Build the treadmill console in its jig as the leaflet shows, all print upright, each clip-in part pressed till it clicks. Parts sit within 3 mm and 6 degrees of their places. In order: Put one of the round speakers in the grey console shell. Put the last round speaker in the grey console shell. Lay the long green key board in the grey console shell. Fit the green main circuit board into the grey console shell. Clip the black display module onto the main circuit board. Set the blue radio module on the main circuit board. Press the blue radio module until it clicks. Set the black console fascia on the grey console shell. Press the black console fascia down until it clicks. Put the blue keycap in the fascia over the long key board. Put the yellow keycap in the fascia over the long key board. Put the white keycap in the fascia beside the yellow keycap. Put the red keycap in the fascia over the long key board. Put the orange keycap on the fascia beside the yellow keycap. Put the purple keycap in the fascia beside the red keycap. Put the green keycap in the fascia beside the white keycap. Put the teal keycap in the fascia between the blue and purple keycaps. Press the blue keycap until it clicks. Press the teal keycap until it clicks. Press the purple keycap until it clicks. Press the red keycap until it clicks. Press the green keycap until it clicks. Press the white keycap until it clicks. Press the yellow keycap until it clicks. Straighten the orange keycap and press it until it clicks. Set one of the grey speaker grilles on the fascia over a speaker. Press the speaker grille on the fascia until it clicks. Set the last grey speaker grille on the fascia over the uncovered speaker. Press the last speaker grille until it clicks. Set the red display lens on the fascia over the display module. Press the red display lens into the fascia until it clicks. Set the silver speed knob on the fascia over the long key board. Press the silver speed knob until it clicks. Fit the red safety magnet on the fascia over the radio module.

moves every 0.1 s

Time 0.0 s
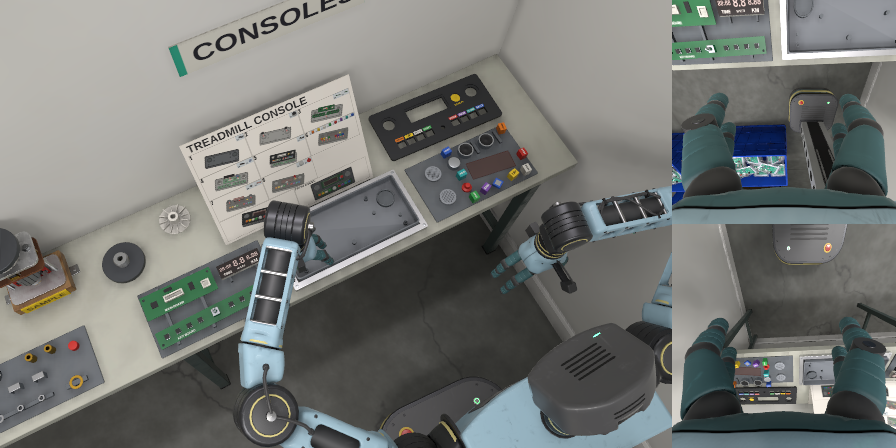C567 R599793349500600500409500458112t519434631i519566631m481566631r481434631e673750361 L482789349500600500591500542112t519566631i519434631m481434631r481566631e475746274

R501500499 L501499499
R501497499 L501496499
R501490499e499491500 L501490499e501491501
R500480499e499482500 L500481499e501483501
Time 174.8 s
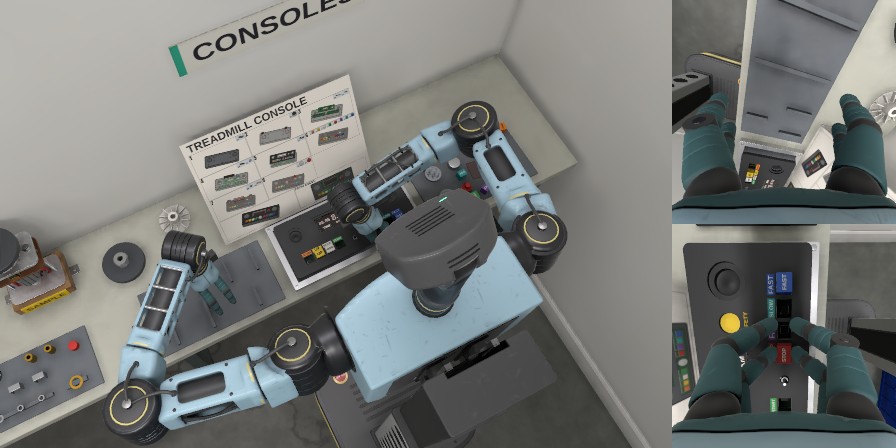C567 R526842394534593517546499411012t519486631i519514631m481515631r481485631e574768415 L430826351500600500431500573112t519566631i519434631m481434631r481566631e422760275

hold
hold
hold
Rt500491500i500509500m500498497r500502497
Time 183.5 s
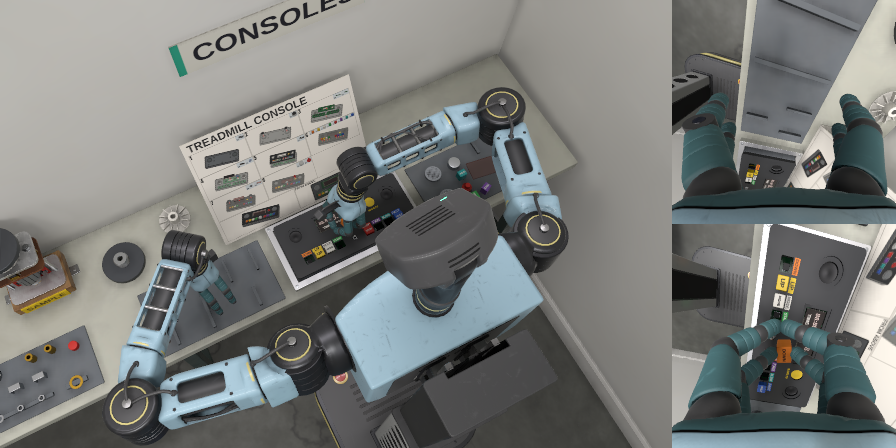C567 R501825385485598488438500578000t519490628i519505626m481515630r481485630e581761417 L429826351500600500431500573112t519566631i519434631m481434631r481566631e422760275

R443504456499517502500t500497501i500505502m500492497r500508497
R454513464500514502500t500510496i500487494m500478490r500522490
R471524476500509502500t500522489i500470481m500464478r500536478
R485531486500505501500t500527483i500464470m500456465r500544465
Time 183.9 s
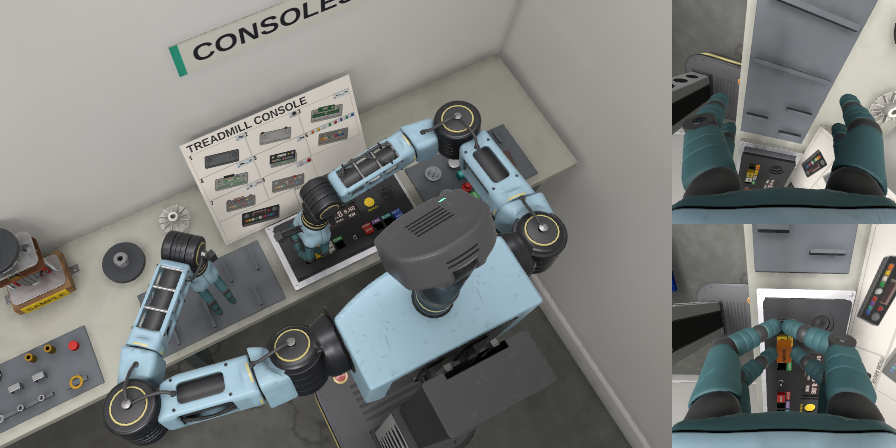C567 R483829373483598490452500588000t519492627i519503625m481514630r481486630e562764411 L429826351500600500431500573112t519566631i519434631m481434631r481566631e422760275

R494529494t500518489i500475480m500460471r500540471
R499523498500501501500t500512494i500483488m500466479r500533479
R500513499t500505497i500491494m500474486r500526486
Rt500499500i500500499m500483492r500517492
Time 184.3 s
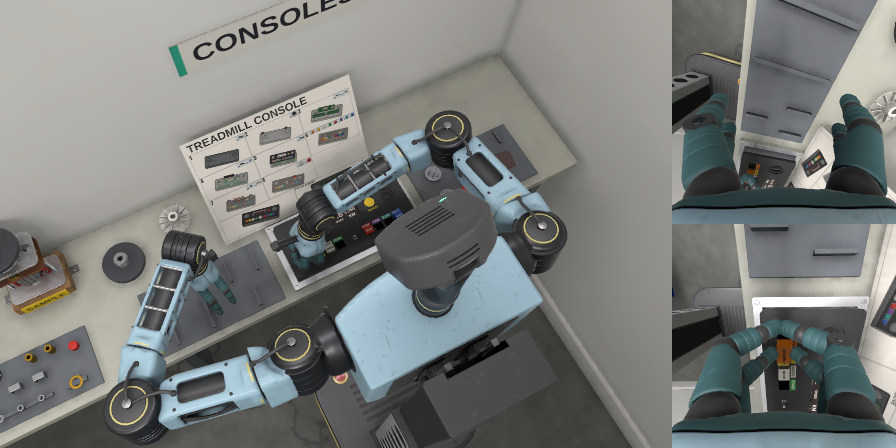C567 R482838372482598491454500589000t519492626i519503624m481514630r481486630e560769409 L430826351500600500431500573112t519566631i519434631m481434631r481566631e422760275

Rt500493503i500509504m500492497r500508497
Rt500490504i500513505m500497499r500503499
Rm500497499r500503499
Rt500505498i500494497m500482493r500517493
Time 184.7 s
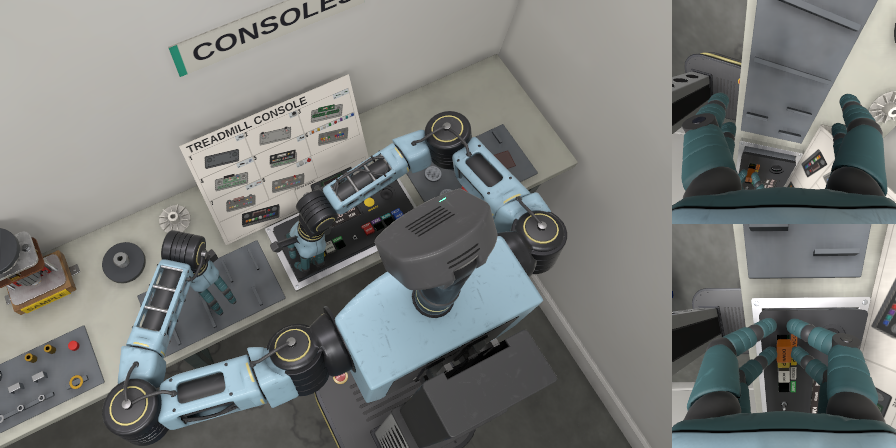C567 R482838371482598491454500589010t519485629i519511628m481515631r481485631e559769409 L429826351500600500431500573112t519566631i519434631m481434631r481566631e422760275

Rt500520490i500474484m500467481r500533481
Rt500531481i500460468m500455464r500545464
Rt500523485i500469475
Rt500515490i500479484m500462472r500539472
Rt500509494i500487491m500468480r500532480
Rt500504498i500495497m500476487r500524487
Rt500498501i500503501m500485493r500515493
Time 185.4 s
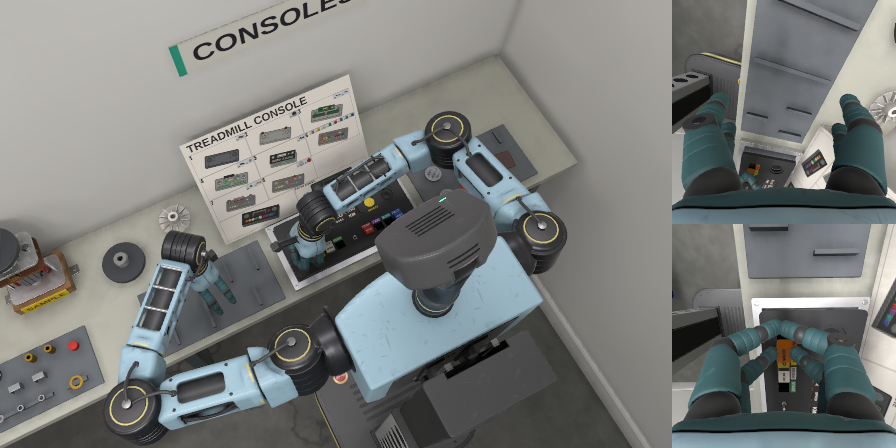C567 R482838372482598491454500589000t519492626i519502623m481514630r481486630e560769409 L430826351500600500431500573112t519566631i519434631m481434631r481566631e422760275

R502500500t500492504i500512505m500494498r500506498
Rt500490504i500514506m500497499r500503499
Rt500497502i500505503m500490496r500510496
Rt500513494i500483491m500473486r500527486
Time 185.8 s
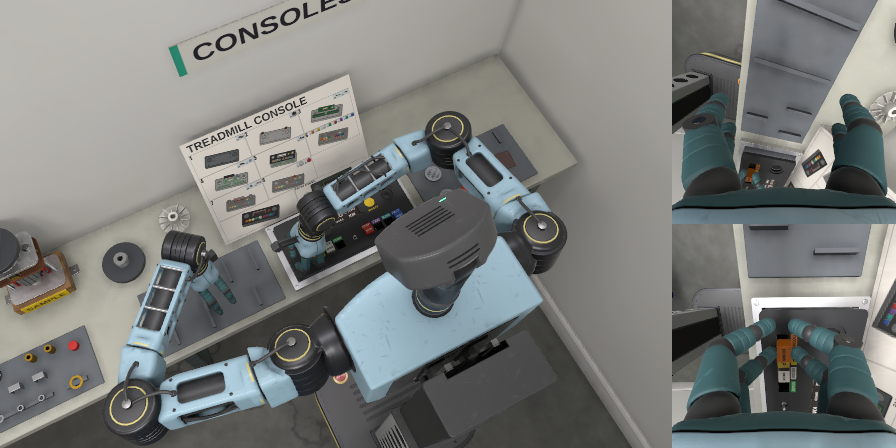C567 R482838372482598491454500589014t519483630i519513628m481515631r481485631e560769409 L430826351500600500431500573112t519566631i519434631m481434631r481566631e422760275

Rt500527484i500465474m500459470r500541470
Rt500528481i500463469m500455462r500546462
Rt500518488i500475479m500458467r500542467
Rt500512493i500483488m500464476r500536476
R501501499t500506496i500490494m500471483r500529483
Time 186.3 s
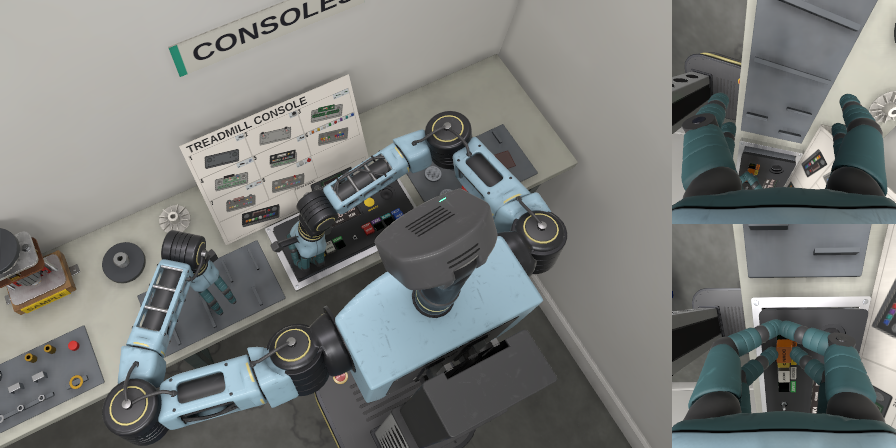C567 R482838372482598491454500589000t519492626i519502623m481514630r481486630e560769409 L430826351500600500431500573112t519566631i519434631m481434631r481566631e422760275

R500501498t500501500i500498499m500479490r500521490
R500502498t500495503i500507504m500489496r500512496
R499502498t500489504i500515506m500498499r500503499
R499502498t500490504i500514506m500497499r500503499
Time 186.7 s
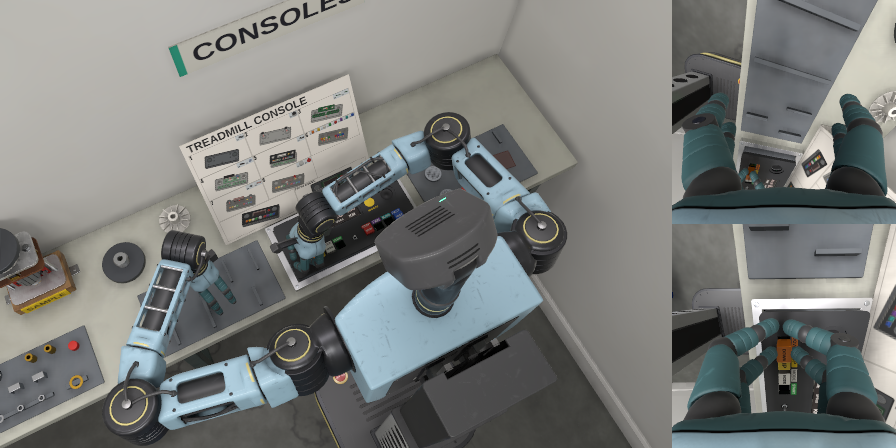C567 R481839371482598491454500589009t519485629i519510627m481515631r481485631e559769409 L429826351500600500431500573112t519566631i519434631m481434631r481566631e422760275

R499503498t500504498i500496498m500482492r500518492e496499498
R500505499t500520490i500474484m500466479r500534479
R501507500t500532479i500459465m500454461r500546461
R502509500t500525483i500467471m500454460r500546460
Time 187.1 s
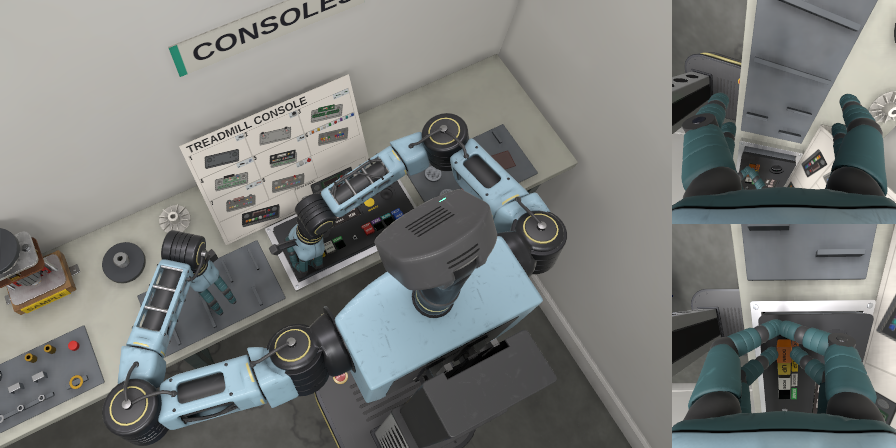C567 R481841371482598491454500589000t519493625i519502622m481514630r481487630e558769408 L429826351500600500431500573112t519566631i519434631m481434631r481566631e422760275

R502508500t500517489i500476481m500459468r500541468
Rt500512494i500484490m500465477r500535477
Rt500506497i500491495m500472484r500528484
Rt500500501i500499500m500480491r500520491
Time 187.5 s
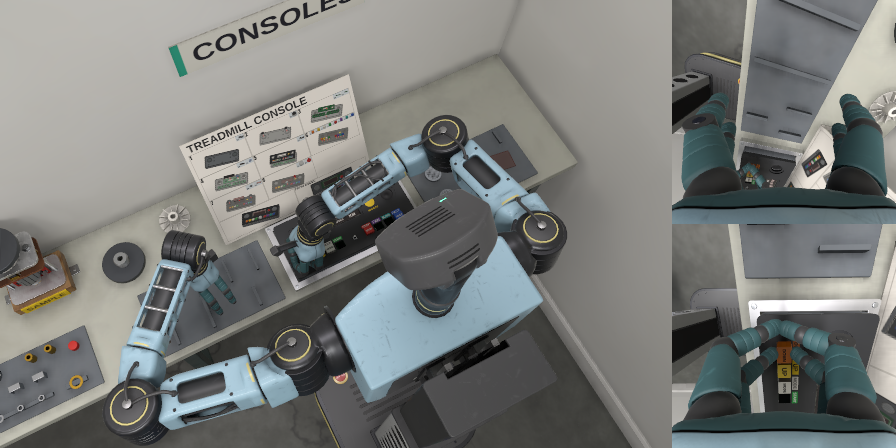C567 R481843371482598491454500589000t519492626i519502623m481514630r481486630e558771408 L429826351500600500431500573112t519566631i519434631m481434631r481566631e422760275

Rt500494503i500508504m500489496r500510496
R501499499t500489504i500515506m500497499r500502499
hold
Rt500504498i500495497m500482492r500518492
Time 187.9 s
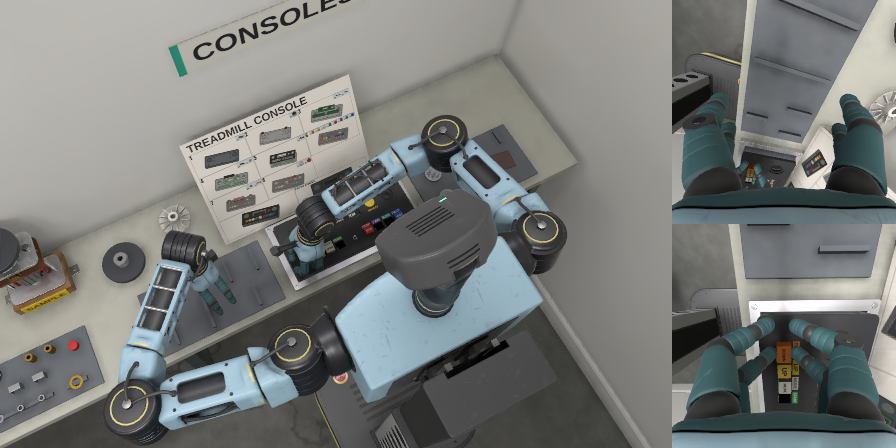C567 R481843371482598491454500589016t519482630i519514628m481515631r481484631e558771408 L430826351500600500431500573112t519566631i519434631m481434631r481566631e422760275

Rt499521490i500472483m500465479r500535479
Rt499533479i500458464m500453460r500547460
Ri500466470m500453458r500547458
Rt500519488i500476480m500458466r500543466
Rt501513492i500483488m500463474r500537474
R502499500t501508496i500490494m500470482r500530482
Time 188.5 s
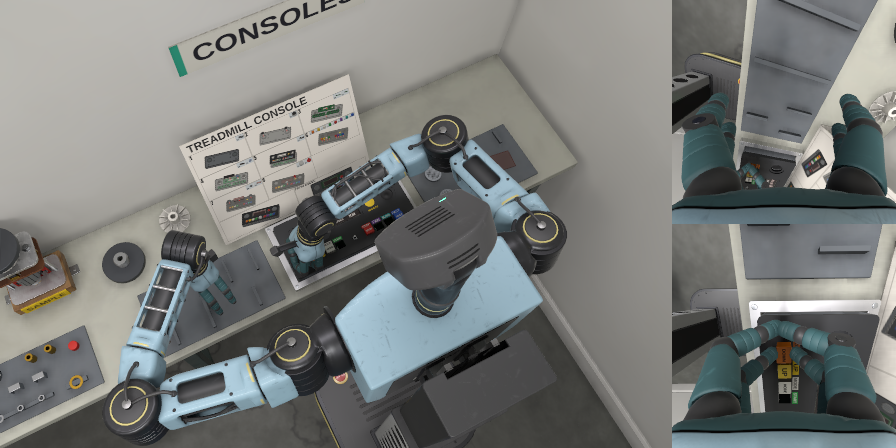C567 R481843371482598491454500589000t519492626i519501622m481513630r481486630e558771408 L430826351500600500431500573112t519566631i519434631m481434631r481566631e422760275

R503499501t500502500i500498500m500478489r500523489
R503499501500501500500t500496502i500507503m500487494r500514494
R503501501t500490505i500515507m500496499r500504499
R502505500t500490504i500515506m500497499r500503499
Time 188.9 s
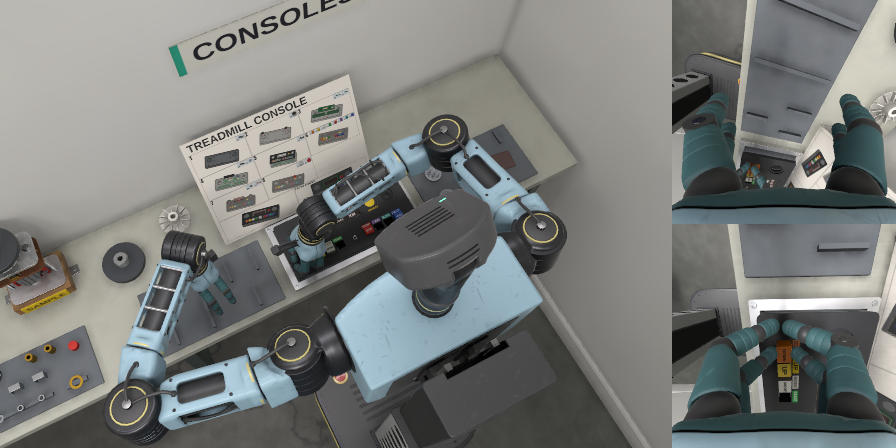C567 R481843371482598491455500589008t519486629i519509626m481515631r481485631e559771408 L429826351500600500431500573112t519566631i519434631m481434631r481566631e422760275

R502506500t500498501i500504502m500490496r500510496
Rt500515493i500481490m500473486r500527486
Rt500527484i500464475m500460471r500540471
Rt500528482i500463470m500456464r500545464
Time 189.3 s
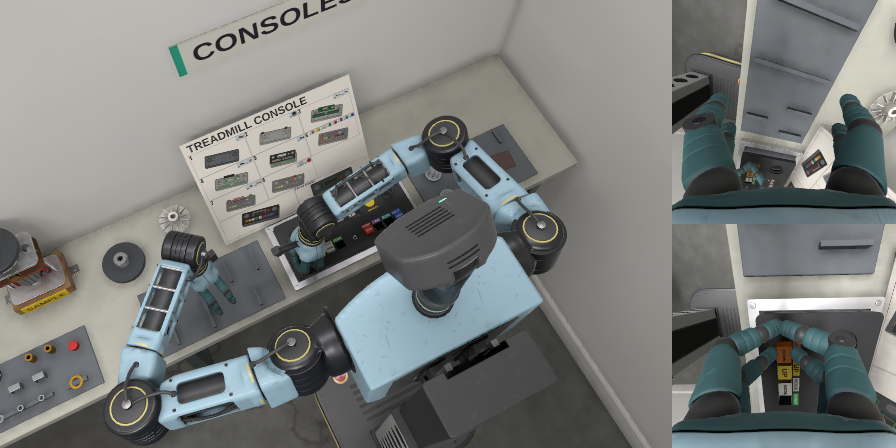C567 R481844371482598491455500589000t519493626i519502623m481514630r481486630e559771408 L429826351500600500431500573112t519566631i519434631m481434631r481566631e422760275

Rt500517489i500476481m500459469r500541469
Rt500511493i500484489m500465477r500535477
Rt500505497i500492495m500472485r500528485
Rt500499500i500501500m500481491r500519491
Rt500494503i500509504m500490496r500510496
Rt500489504i500516506m500497499r500502499
Rt500491504i500514506m500497499r500503499
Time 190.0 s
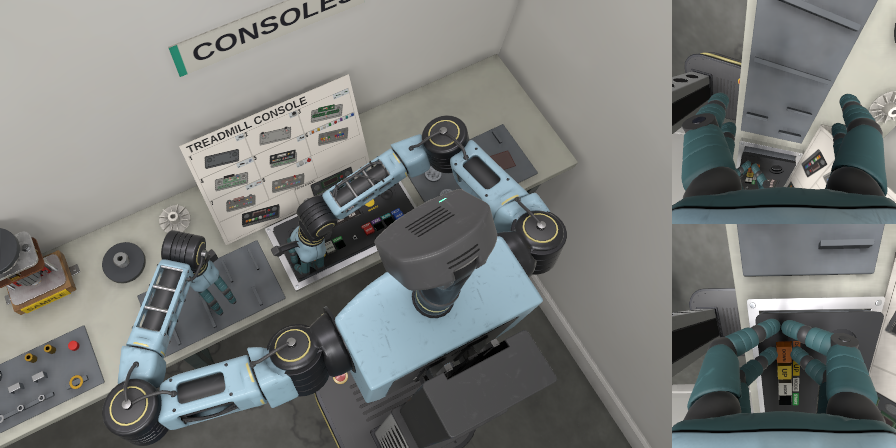C567 R482844371482598491455500589006t519487628i519508625m481515630r481485630e559771408 L430826351500600500431500573112t519566631i519434631m481434631r481566631e422760275

Rt500507497i500492496m500479490r500521490
Rt500524487i500468479m500462475r500538475
Rt500534477i500456461m500452457r500548457
Rt500524483i500468471m500453458r500547458
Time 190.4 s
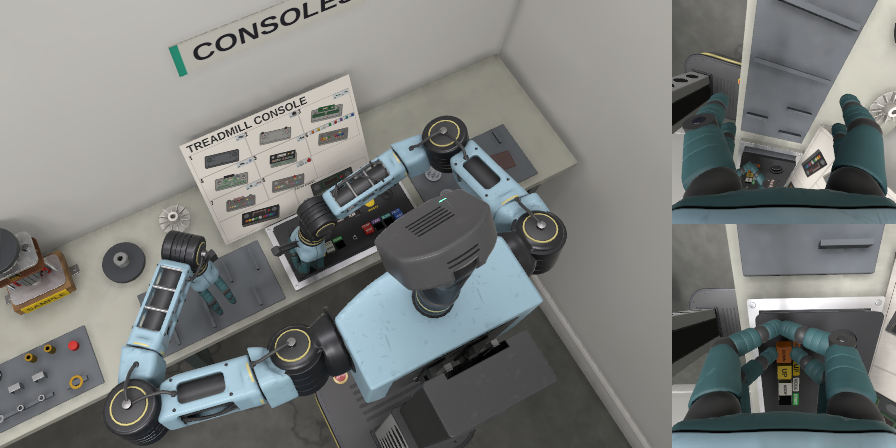C567 R482844371482598491455500589000t519493625i519502622m481513630r481486630e559771408 L430826351500600500431500573112t519566631i519434631m481434631r481566631e422760275

Rt500519487i500475478m500456463r500544463
Rt500514491i500482486m500461472r500539472
Rt500508495i500489492m500468480r500532480
Rt500503499i500496498m500475487r500525487
Rt500497502i500505502m500484493r500516493
Rt500491505i500513506m500493498r500507498
Rt500489504i500516506m500498499r500503499
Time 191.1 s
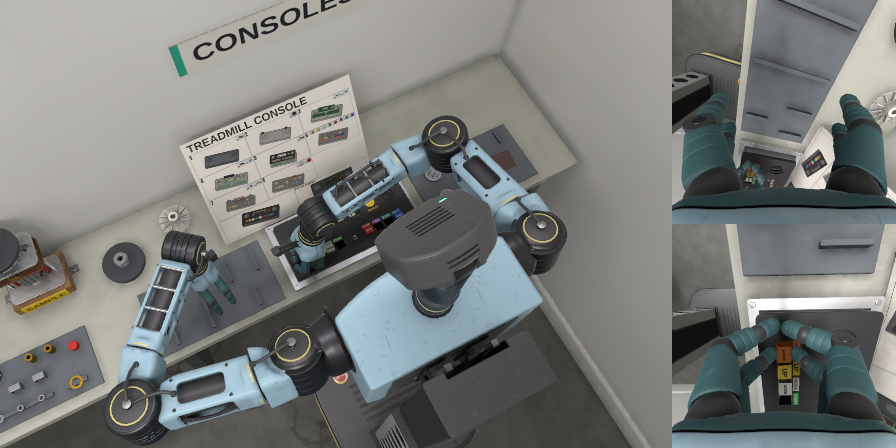C567 R482844371482598491455500589006t519487629i519508625m481514630r481485630e559771408 L430826351500600500431500573112t519566631i519434631m481434631r481566631e422760275

Rt500496502i500506504m500491497r500509497
Rt500514493i500482490m500473485r500527485
Rt500528483i500463473m500458469r500542469
Rt500531479i500460465m500453458r500547458
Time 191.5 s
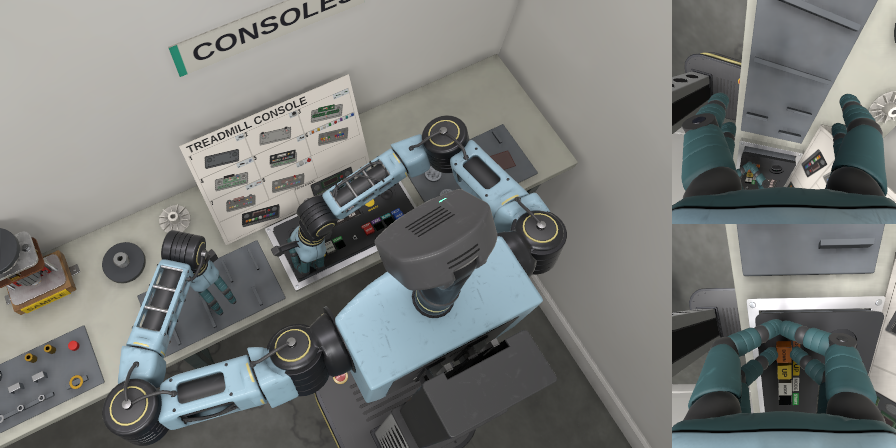C567 R482844371482598491455500589000t519493625i519502622m481514630r481486630e559771408 L429826351500600500431500573112t519566631i519434631m481434631r481566631e422760275

Rt500520486i500473476m500455462r500545462
Rt499515491i500480485m500460471r500540471
Rt499509495i500487492m500467479r500533479
Rt500504498i500495497m500474486r500526486
Rt500498501i500503501m500482492r500517492
Rt500492504i500512505m500492497r500508497
Rt500489505i500516507m500497500r500503500
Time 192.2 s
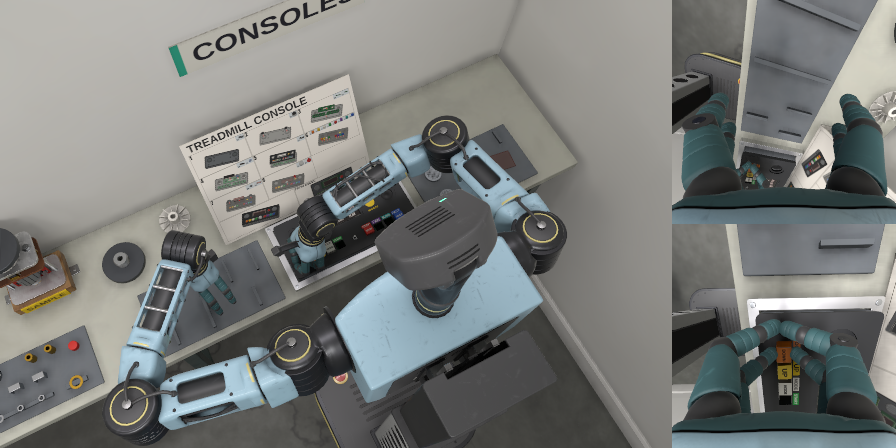C567 R482844371482598491455500589000t519490626i519503622m481514630r481486630e559771408 L430826351500600500431500573112t519566631i519434631m481434631r481566631e422760275

Rt500493504i500511506m500495499r500505499
Rt500512495i500485493m500475487r500526487
Rt500528483i500463473m500458469r500542469
R501501499t500532477i500459463m500453458r500547458
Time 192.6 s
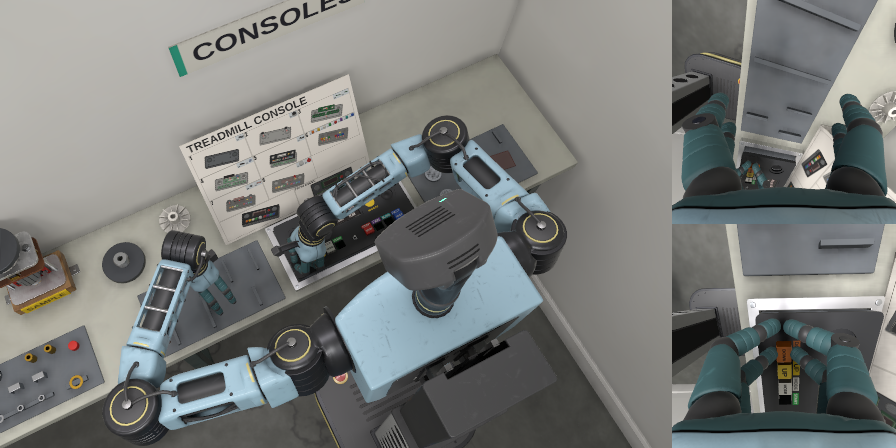C567 R482844371482598491455500589000t519493626i519503623m481514630r481486630e559771408 L430826351500600500431500573112t519566631i519434631m481434631r481566631e422760275

Rt500520486i500473477m500456464r500544464
R501498499t500514491i500481486m500461472r500539472
R501494499t500508495i500489493m500468480r500532480
R501491499t500503499i500496498m500476487r500524487
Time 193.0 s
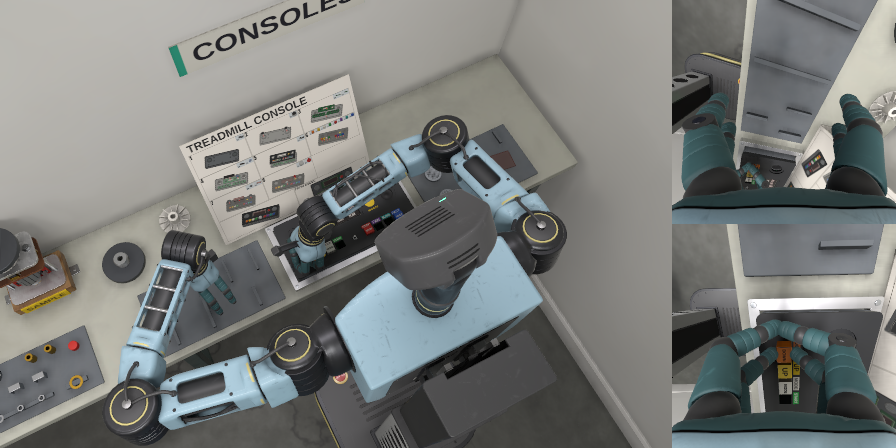C567 R482843371482598491455500589000t519492626i519501622m481514630r481486630e559771408 L429826351500600500431500573112t519566631i519434631m481434631r481566631e422760275

R501489500t500497502i500505503m500484493r500516493
R502491500t500491504i500513506m500494498r500506498
Rt500489504i500516506m500497499r500503499
Rt500500501i500501501m500486494r500514494
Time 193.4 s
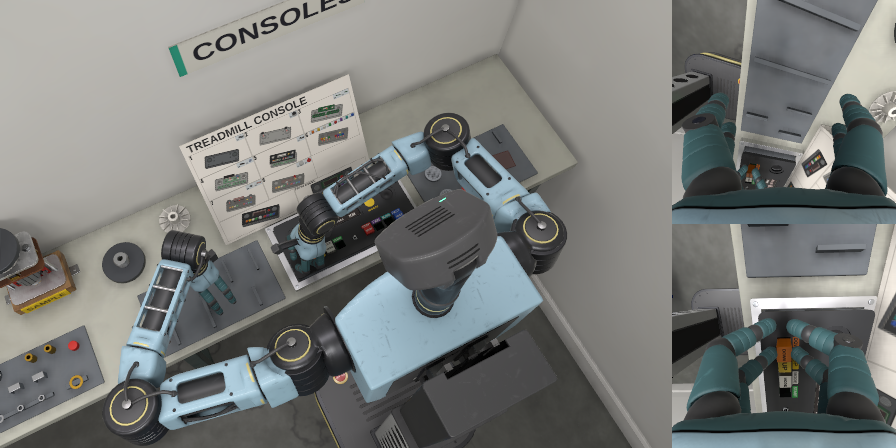C567 R482841371482598491455500589014t519483630i519513627m481515631r481485631e559770409 L430826351500600500431500573112t519566631i519434631m481434631r481566631e422760275

Rt500517491i500478487m500468481r500532481
Rt500531480i500461468m500455463r500545463
Rt500528481i500464469m500453459r500547459
Rt500519488i500475480m500457466r500543466
Rt500513492i500483488m500463474r500537474
Rt500507496i500490494m500469482r500531482
Rt500502499i500498499m500477488r500523488
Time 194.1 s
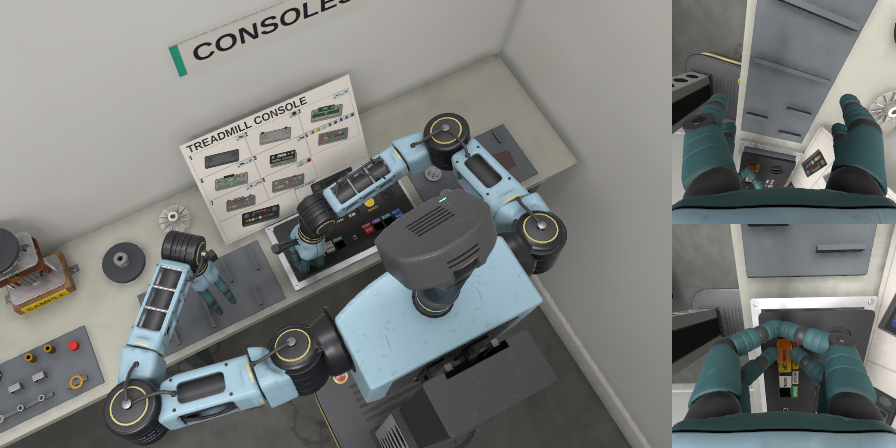C567 R482841371482598491455500589000t519492626i519501622m481514630r481486630e559770409 L430826351500600500431500573112t519566631i519434631m481434631r481566631e422760275

Rt500496502i500506503m500486494r500514494
Rt500490505i500515507m500495499r500504499
Rt500489504i500515506m500497499r500503499
Rt500502500i500498500m500483493r500517493
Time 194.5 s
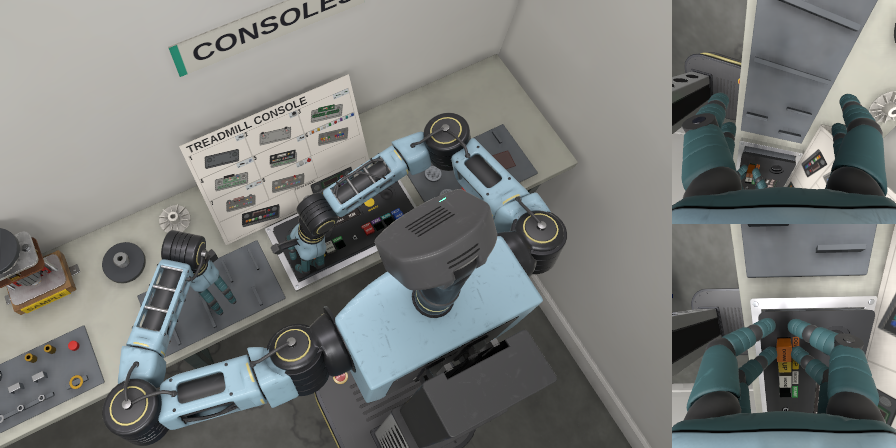C567 R482841371482598491455500589016t519482630i519514627m481515631r481485631e559770409 L430826351500600500431500573112t519566631i519434631m481434631r481566631e422760275

Rt500520489i500474483m500465478r500535478
Rt500533478i500459465m500453459r500547460
Rt500526482i500466470
Rt500518488i500476481m500457466r500542466
Rt500512493i500484490m500463475r500536475
Rt500507497i500491495m500470482r500530482
Rt500501500i500499500m500478489r500522489
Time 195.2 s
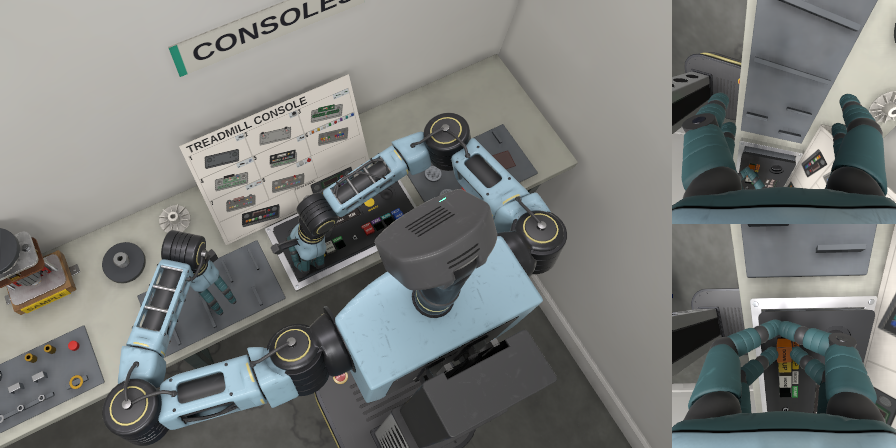C567 R482841371482598491455500589000t519492626i519502622m481514630r481486630e559770409 L430826351500600500431500573112t519566631i519434631m481434631r481566631e422760275

Rt500495503i500507504m500487495r500513495
Rt500489505i500516507m500497499r500503499
Rm500497499r500503499
Rt500502499i500499499m500484493r500515493
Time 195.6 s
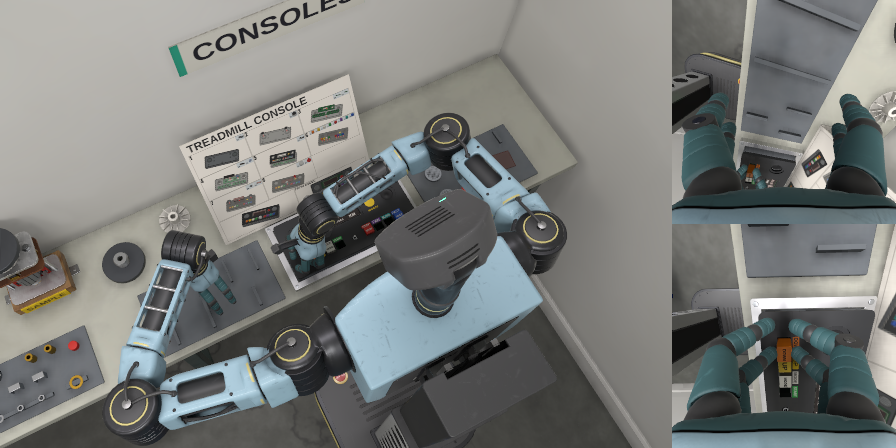C567 R482841371482598491455500589016t519482631i519514628m481515631r481485631e559770409 L430826351500600500431500573112t519566631i519434631m481434631r481566631e422760275

Rt500518490i500476486m500468482r500531482
Rt500530481i500461470m500456466r500544466
Rt500525483i500467473m500455463r500544463
Rt500518489i500476481m500458467r500542467
Rt500512493i500484489m500464475r500536475
Rt500506497i500491495m500471483r500529483
Rt500501500i500499500m500479489r500521490
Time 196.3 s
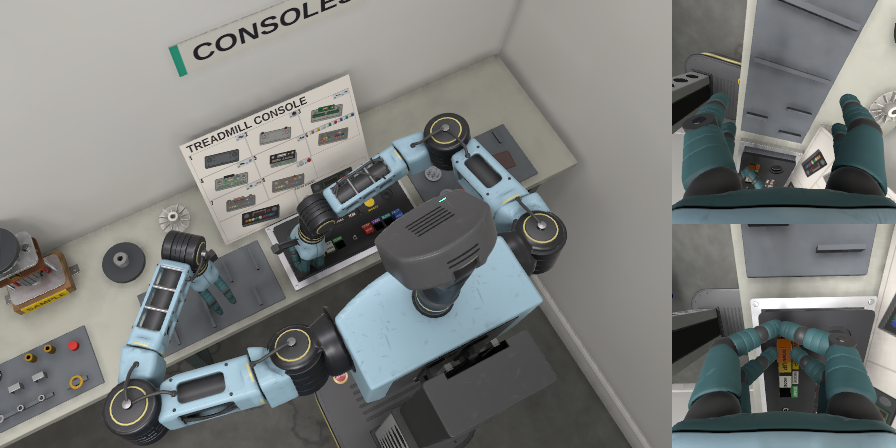C567 R482841371482598491455500589000t519492626i519502622m481514630r481486630e559770409 L430826351500600500431500573112t519566631i519434631m481434631r481566631e422760275

Rt500495503i500508504m500488495r500512495
Rt500489505i500516507m500497499r500502499
Rm500497499
Rt500505498i500493497m500479491r500520491
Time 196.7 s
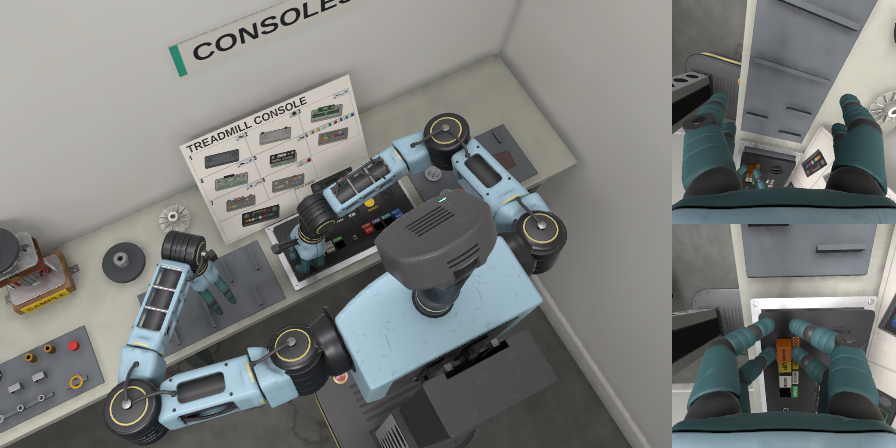C567 R482841371482598491455500589017t519482630i519515628m481515631r481484630e559770409 L430826351500600500431500573112t519566631i519434631m481434631r481566631e422760275

Rt500522488i500471481m500464477r500536477
Rt500533478i500458464m500454460r500547460
Rt500522484i500470474m500455462r500545462
Rt500515490i500480485m500461471r500539471
Rt500509495i500488493m500467479r500533480
Rt500504498i500496498m500475486r500525486
Rt500498502i500504503m500483493r500517493
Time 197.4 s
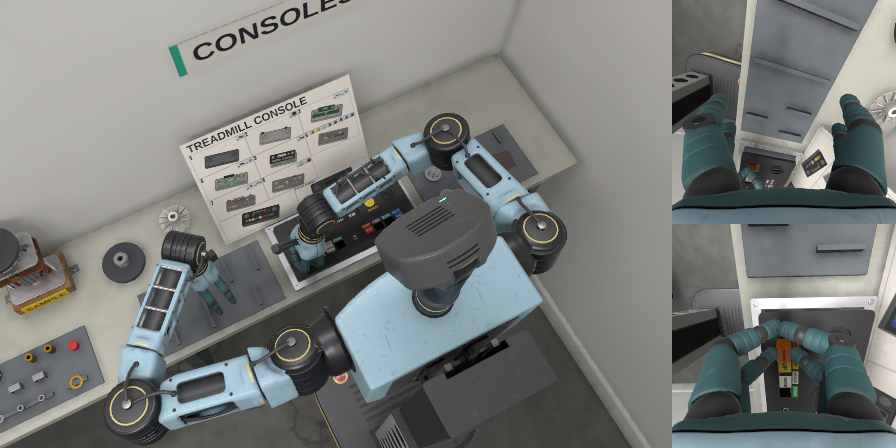C567 R482841371482598491455500589000t519491626i519502622m481514630r481486630e559770409 L430826351500600500431500573112t519566631i519434631m481434631r481566631e422760275

R501499499t500492504i500512505m500493497r500507497
R500498499t500489504i500516506m500497499r500503499
R499497499t500497501i500506503m500490496r500510496
R498496499t500513494i500484492m500473486r500527486
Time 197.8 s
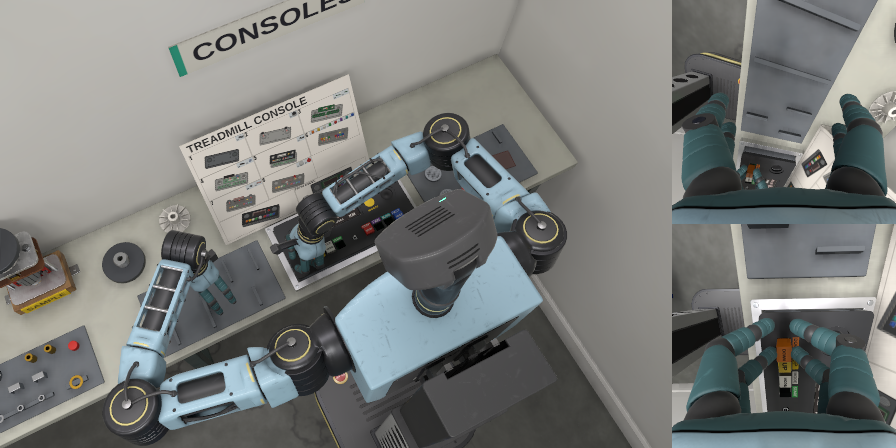C567 R481840371482598491455500589013t519484629i519513627m481515631r481485630e559770409 L430826351500600500431500573112t519566631i519434631m481434631r481566631e422760275

R498495499t500527484i500464475m500458469r500542470
R498495498t500530479i500460465m500453457r500547458
Rt500520486i500472476m500455462r500544463
R500500499t500515491i500480485m500461471r500539472
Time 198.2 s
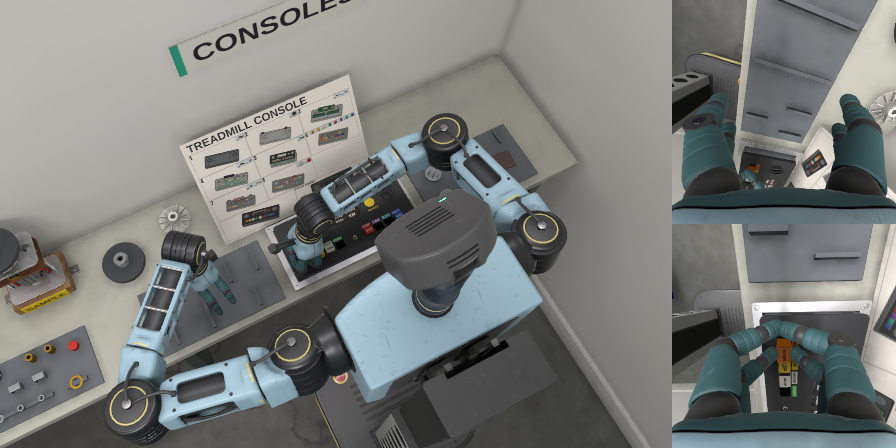C567 R480839371482598491455500589000t519493625i519501622m481513630r481487630e558769408 L429826351500600500431500573112t519566631i519434631m481434631r481566631e422760275

R500504499t500509495i500487491m500467479r500533479
R501507499t500503499i500495497m500475487r500525487
R501507500t500497502i500503502m500483493r500517493
R501505500t500492504i500512505m500493497r500507497
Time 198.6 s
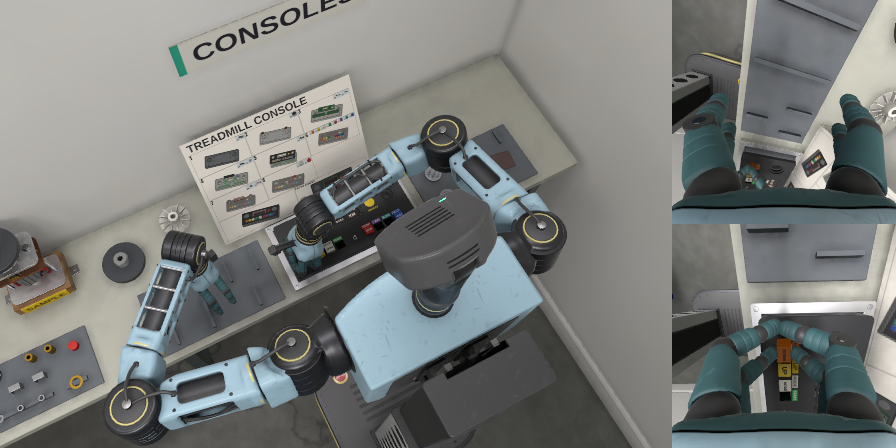C567 R480841370482598491455500589000t519491627i519503623m481514631r481486630e558770408 L429826351500600500431500573112t519566631i519434631m481434631r481566631e422760275

Rt500489504i500516506m500497499r500503499
Rt500497501i500506503m500490496r500510496
Rt500512494i500485492m500474486r500526486
Rt500527485i500465476m500459471r500541471
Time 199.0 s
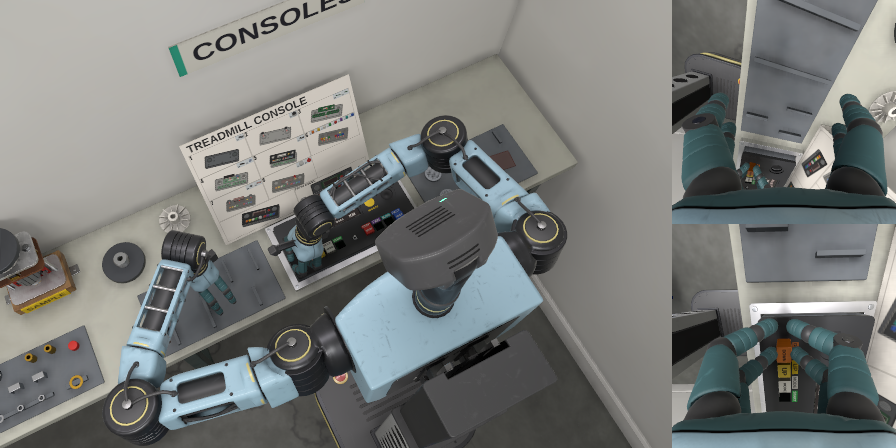C567 R480842371482598491455500589000t519490627i519506624m481514630r481486630e558771408 L430826351500600500431500573112t519566631i519434631m481434631r481566631e422760275

Rt500530479i500460465m500453458r500547458
Rt500521486i500472476m500455462r500545462
Rt500515490i500480484m500461471r500539471
Rt500510495i500487491m500467479r500533479
Rt500504498i500495497m500474486r500526486
Rt500498501i500503501m500483492r500517492
Rt500492503i500512505m500492497r500508497
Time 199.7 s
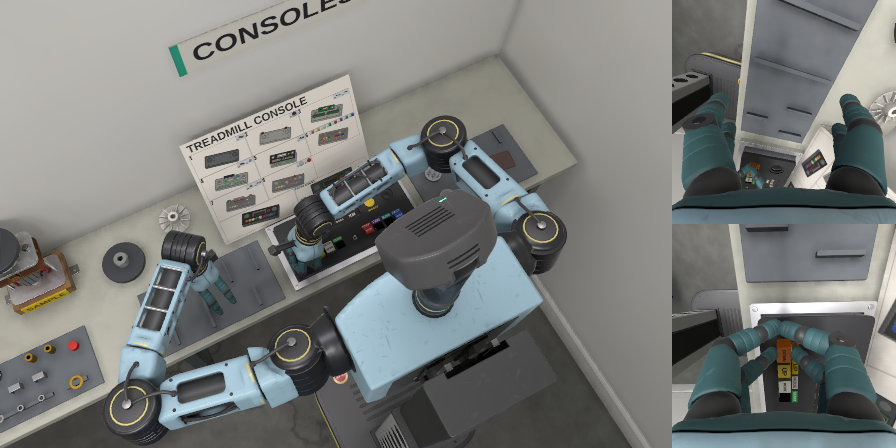C567 R480842371482598491455500589000t519491626i519503622m481514630r481486630e558771408 L430826351500600500431500573112t519566631i519434631m481434631r481566631e422760275

Rt500489505i500516507m500497500r500502500
Rt500492504i500513506
Rt500511496i500487494m500476489r500524489
Rt500528483i500464474m500459470r500541470
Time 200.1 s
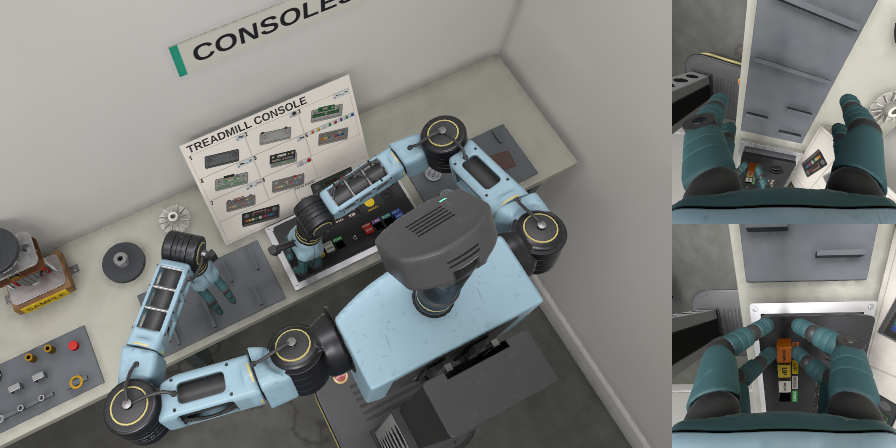C567 R480842371482598491455500589014t519484630i519514628m481515631r481485631e558771408 L430826351500600500431500573112t519566631i519434631m481434631r481566631e422760275

Rt500534476i500456461m500452456r500548456
Rt500522483i500469470m500454459r500546459
Rt500513491i500480484m500463473r500537473
Rt500495502i500504502m500486493r500514493
Rt500481506i500524508m500507500r500494500
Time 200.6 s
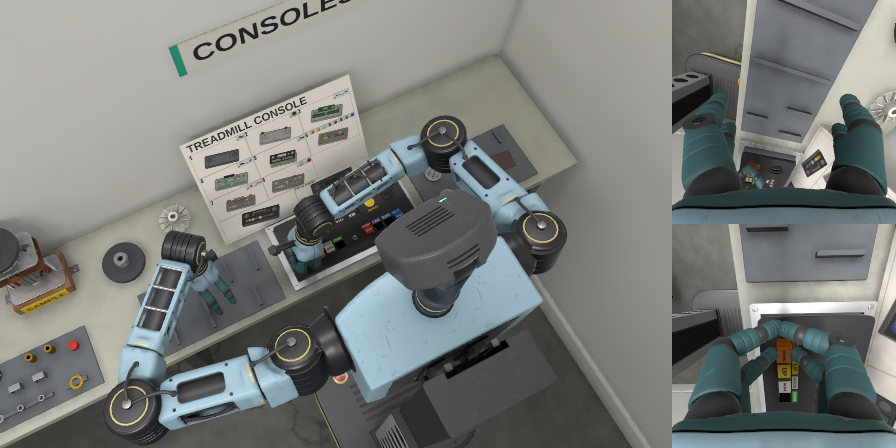C567 R480842371482598491455500589000t519492625i519502622m481514630r481486630e558771408 L430826351500600500431500573112t519566631i519434631m481434631r481566631e422760275

Rt500480506i500527509m500510501r500491501
Rt500485504i500522507m500510501r500490501
Rt500495501i500510503m500507501
Ri500502501m500502500r500497500
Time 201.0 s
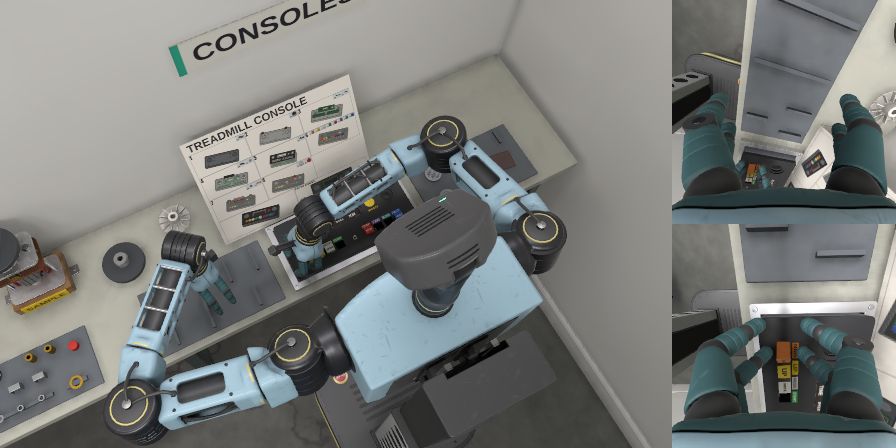C567 R480842371482598491455500589036t519473631i519526630m481523631r481477631e558771408 L429826351500600500431500573112t519566631i519434631m481434631r481566631e422760275

Rt500502500
R501496500i500499500r500501500
R502490500t500502500i500498500
R503479500e503488504
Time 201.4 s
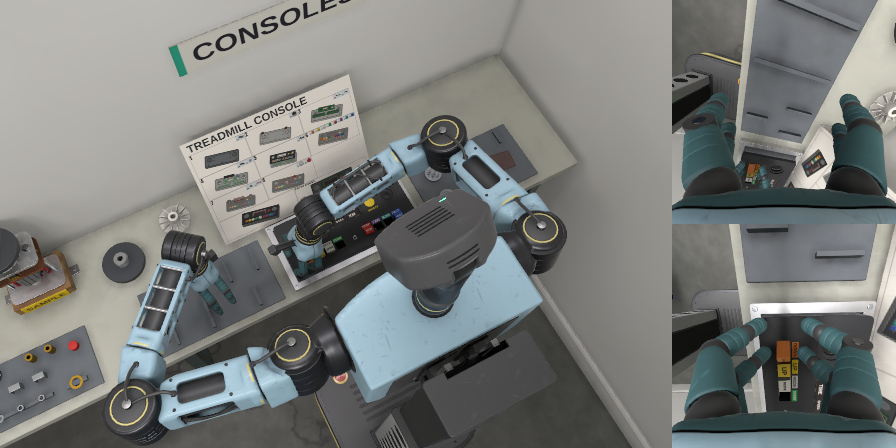C567 R480841371482598491455500589034t519475631i519525631m481523631r481477631e558770408 L429826351500600500431500573112t519566631i519434631m481434631r481566631e422760275

R508471502500499501500t500501500e507484507
R527473511499497502500t500501500e528484517
R548481521498495503500e553488525
R566490529497493505500t500501500i500499501e575492527
